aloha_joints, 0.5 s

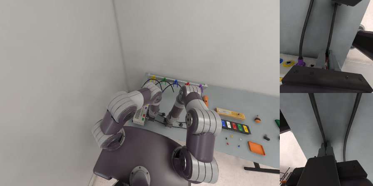R joints -9 54 40 95 -2 -9 -79, 335 -142 798, 0 1 -100, 100 1 0, 7. L joints -34 39 57 76 -2 8 127, 333 10 832, 0 0 -100, -100 -2 0, 14. Torso joints 825. Base. Camera 12 22 1690, 55 17 -82, 30 -96 0
[-0.587, 0.683, 1.001, 1.321, -0.030, 0.141, 2.211, 0.14, -0.165, 0.946, 0.697, 1.652, -0.043, -0.152, -1.373, 0.08, 0.825, 0.000, 0.000, 0.000]

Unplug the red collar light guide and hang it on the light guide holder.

[-0.635, 0.839, 0.967, 1.196, 0.004, 0.138, 2.227, 0.00, -0.082, 0.937, 0.706, 1.658, -0.015, -0.159, -1.484, 0.00, 0.825, 0.000, 0.000, 0.000]
